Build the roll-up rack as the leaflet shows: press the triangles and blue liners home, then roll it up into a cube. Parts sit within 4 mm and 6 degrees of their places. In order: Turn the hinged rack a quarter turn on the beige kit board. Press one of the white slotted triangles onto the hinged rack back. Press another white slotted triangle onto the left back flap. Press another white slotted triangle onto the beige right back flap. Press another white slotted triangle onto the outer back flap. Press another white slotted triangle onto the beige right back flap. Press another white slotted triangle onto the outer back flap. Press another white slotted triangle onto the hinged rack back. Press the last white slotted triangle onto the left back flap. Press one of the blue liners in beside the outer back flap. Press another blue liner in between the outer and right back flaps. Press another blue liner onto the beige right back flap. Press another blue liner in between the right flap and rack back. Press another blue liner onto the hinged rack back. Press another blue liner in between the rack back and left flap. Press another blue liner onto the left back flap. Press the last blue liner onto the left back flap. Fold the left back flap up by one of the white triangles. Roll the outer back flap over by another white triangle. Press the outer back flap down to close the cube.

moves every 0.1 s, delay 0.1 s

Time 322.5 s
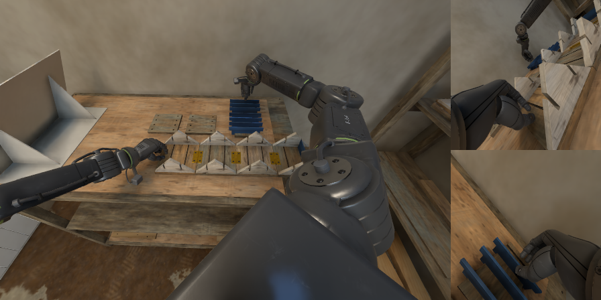C550 R524615426500600500485500599014t513526604i517553605m503552605r489553602l477555592e569568340 L446623348522591536452542423000t513470604i513451605m505463562r492466556l482467550e406554256 E456550

R500514499
hold
hold
Rt500503500i500497500m500498500r500497500l500497500
Rt500505500i500495500m500496500r500495500l500494500
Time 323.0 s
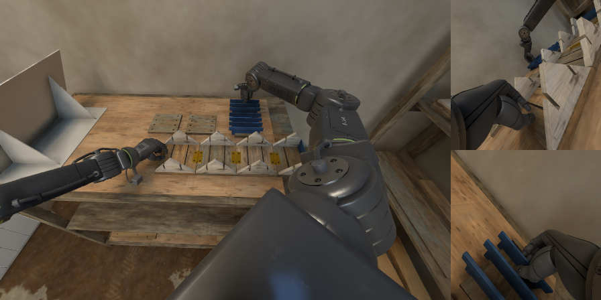C550 R524621426500600500485500599014t513526604i517553605m503552605r489553602l477555592e569569340 L446623348522591536452542423000t513470604i513451605m505463562r492466556l482467550e406554255 E456550

Rt500505500i500495500m500496500r500495500
Rt500505500i500495500m500495500r500495500l500494500
Rt500504500i500495500m500495500r500495500l500494500
Rt500504500i500494500m500495500r500494500
Rt500501499i500498499m500497500
